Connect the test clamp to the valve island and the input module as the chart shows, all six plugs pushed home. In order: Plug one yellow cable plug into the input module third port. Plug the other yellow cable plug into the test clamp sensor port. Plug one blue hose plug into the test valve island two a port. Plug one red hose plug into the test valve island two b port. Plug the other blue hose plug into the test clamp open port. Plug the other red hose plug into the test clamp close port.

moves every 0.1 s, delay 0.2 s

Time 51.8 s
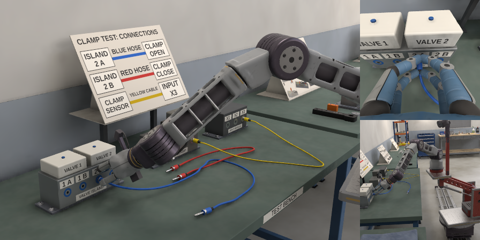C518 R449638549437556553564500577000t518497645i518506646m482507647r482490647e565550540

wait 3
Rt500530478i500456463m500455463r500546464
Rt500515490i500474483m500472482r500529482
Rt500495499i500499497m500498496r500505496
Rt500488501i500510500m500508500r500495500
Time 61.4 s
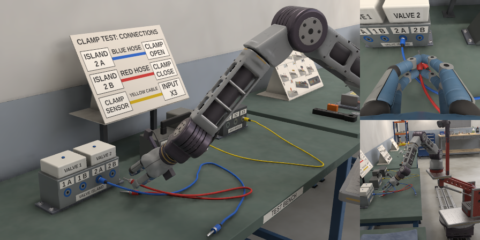C518 R472638547441565549564500577000t518498646i518506648m482508646r482490646e574533540

hold
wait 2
R492499506499501499500
R485499512498502499500
R481500516498502498500
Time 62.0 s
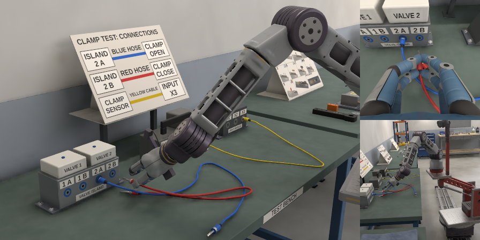C518 R472638547441565549564500577000t518498646i518506648m482508646r482490646e574533541

R482499515498501498500
R485500513
R490500509500501500500
R493499506502501502500
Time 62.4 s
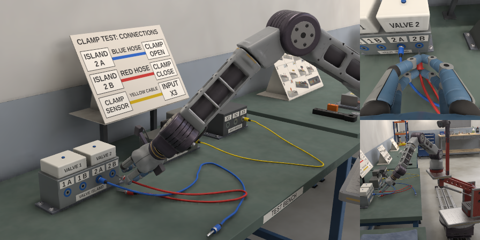C518 R465638553444568548565500576000t518498646i518506648m482508646r482490646e571536544

R495500504503500504500
R498500502
R499500501501500501500
R500499500
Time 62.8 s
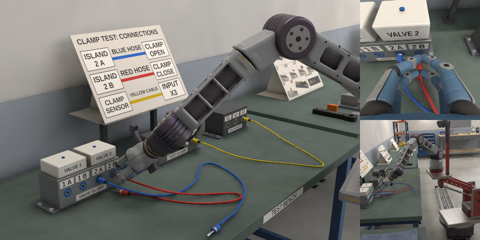C518 R461638556443565550566500575000t518498646i518506648m482508646r482490646e569539545

hold
hold
hold
R497500503503500503500
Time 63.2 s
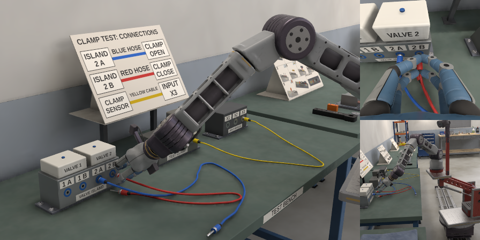C518 R461638556442565550566500575000t518498646i518506648m482508646r482490646e569539545

R494500505505500505500
R492500506505500506500
R491498507504500505500
R492499507
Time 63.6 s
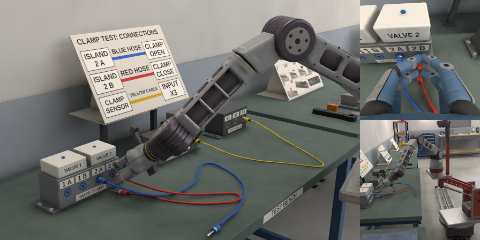C518 R460638557440560553566500575000t518498646i518506648m482508646r482490646e568541544

R490499509501500502500
R488499511
R488500511
R492500508
